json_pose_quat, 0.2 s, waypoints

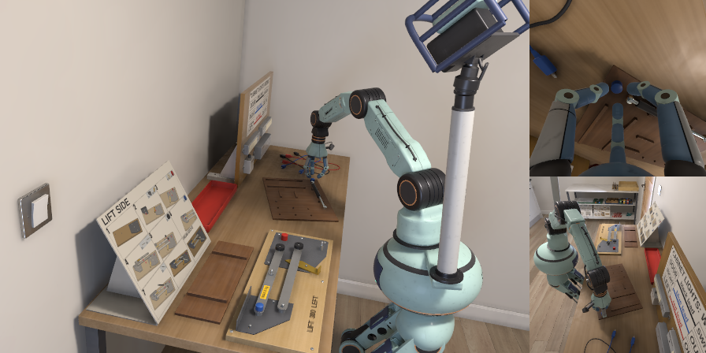R 340 -519 45, 0 0 -100, -33 94 0, 32, tips 0 -24 147, 21 12 147, -21 12 147. Base. Camera 247 1396 784, 15 -91 -38, -98 -20 9
{"arm": {"position": [0.340, -0.519, 0.045], "rotation": [0.000, 0.169, -0.986, -0.002], "gripper": 0.032, "thumb": [0.000, -0.024, 0.147], "index": [0.021, 0.012, 0.147], "middle": [-0.021, 0.012, 0.147]}, "base": [0.000, 0.000, 0.000]}

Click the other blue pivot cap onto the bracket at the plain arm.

{"arm": {"position": [0.340, -0.522, 0.040], "thumb": [0.000, -0.025, 0.147]}}
